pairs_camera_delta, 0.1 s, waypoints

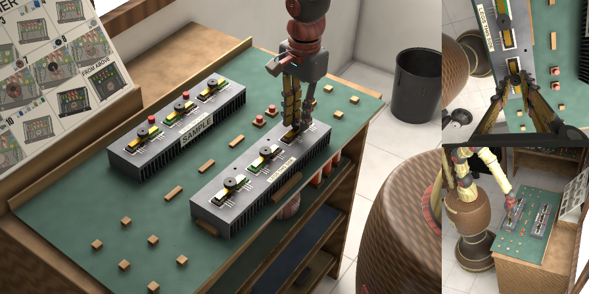R 166 -61 1244, 2 75 66, -67 -48 57, 23. Base. Camera 890, -2 -74 -67

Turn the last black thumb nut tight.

position x=-1 y=-1 z=+0 rotation rx=+0.7 ry=+12.9 rz=+11.3 grip=-23 | base forward=+0 left=+0 turn_left=+0.0
